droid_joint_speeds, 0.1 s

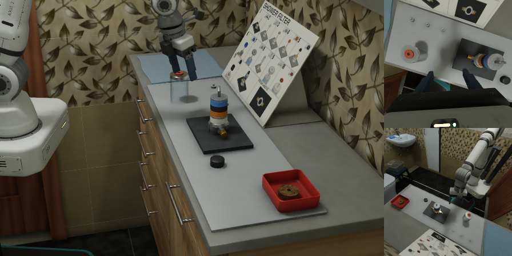R joints -7 13 111 10 44 -40, 554 90 1020, 20 14 -97, 66 -75 2, 72. Torso joints 459. Base. Camera 705 -1374 1604, -8 88 -46, 100 9 0

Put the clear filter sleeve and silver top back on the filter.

[-0.57, 0.16, -0.25, -0.35, 0.40, 0.57, 0.35, 0.000, 0.000, 0.000, 0.00]
